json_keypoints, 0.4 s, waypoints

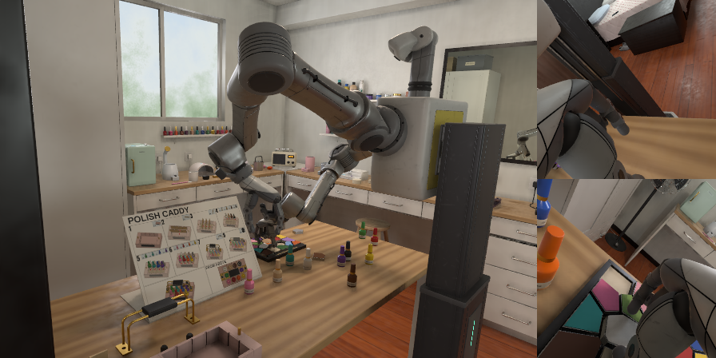R 589 97 29, 7 -2 -100, 99 9 7, 25, tips 15 22 123, 17 80 124, 7 47 79, -11 44 70. L 248 435 263, -2 -2 -100, 76 65 -2, 33, tips 13 -17 134, 17 -85 136, 7 -47 80, -11 -43 71. Base. Camera -408 1081 579, 70 -69 -19, -70 -71 3
{"right": {"points": [580.8, 99.5, 148.7, 566.5, 94.9, 27.4, 611.6, 99.2, 30.5], "thumb": [14.9, 21.5, 122.6], "index": [16.6, 79.5, 124.0], "middle": [7.0, 46.8, 78.6], "ring": [-10.8, 43.8, 69.6]}, "left": {"points": [250.3, 436.4, 383.0, 268.3, 452.0, 262.4, 228.1, 417.2, 263.7], "thumb": [13.0, -16.9, 134.3], "index": [16.8, -85.3, 136.1], "middle": [7.0, -47.3, 80.4], "ring": [-10.7, -43.0, 70.9]}, "base": [0.0, 0.0, 0.000]}

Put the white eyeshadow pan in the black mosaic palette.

{"right": {"points": [582.5, 99.3, 155.7, 566.4, 95.8, 34.7, 611.1, 99.9, 37.0], "thumb": [14.6, 22.2, 122.5], "index": [16.3, 78.9, 123.9], "middle": [7.0, 46.8, 80.0], "ring": [-10.8, 43.2, 70.7]}, "left": {"points": [250.4, 436.5, 383.0, 268.5, 452.1, 262.4, 228.0, 417.1, 263.7], "thumb": [13.2, -16.9, 134.3], "index": [16.9, -85.4, 136.1], "middle": [7.0, -47.4, 80.5], "ring": [-10.7, -43.2, 70.6]}}
